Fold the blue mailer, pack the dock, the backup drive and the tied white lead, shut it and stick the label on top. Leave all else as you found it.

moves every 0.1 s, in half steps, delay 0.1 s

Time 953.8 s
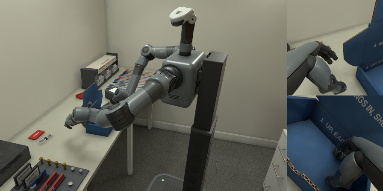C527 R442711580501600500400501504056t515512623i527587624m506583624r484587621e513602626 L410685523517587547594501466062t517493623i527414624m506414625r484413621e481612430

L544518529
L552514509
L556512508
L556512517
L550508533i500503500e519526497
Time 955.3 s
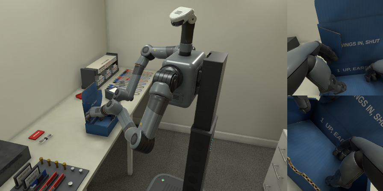C527 R442711580501600500400501504056t515512623i527587624m506583624r484587621e513602626 L429688551483585551598519502061t517493623i527417625m506414625r484413621e503655447

L486506512i500498500
L514502479499512494500i500498500m500498500
R510536502 L534498451498526487500
L530496444496530484500m500498500
L513496451496530484500
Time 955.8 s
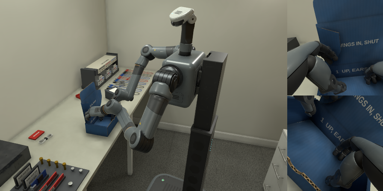C527 R442711580501600499400501504056t516512623i527587624m506583624r484587621e513602626 L430688550486585551598517498062t517493623i527415625m506414624r484413621e502653445

L501496454496532484500i500498499m500500501
L495494455496530484500m500501500e454394440
L492492453495528485500i500499500m500501500e451386453
L492492453490526485500i500500501
L501498466484522486500
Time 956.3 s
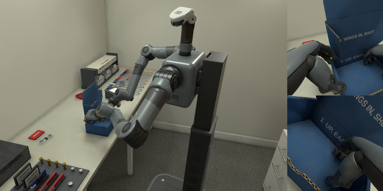C527 R442711580501600500400501504056t515512623i527587624m506583624r484587621e513602626 L433685537511587548596504471063t517493623i527413624m506414625r484413621e493629428

L513506482476518488500i500501500
L521512489472516489500
L521510489474514489500
L512508492483508493500
hold
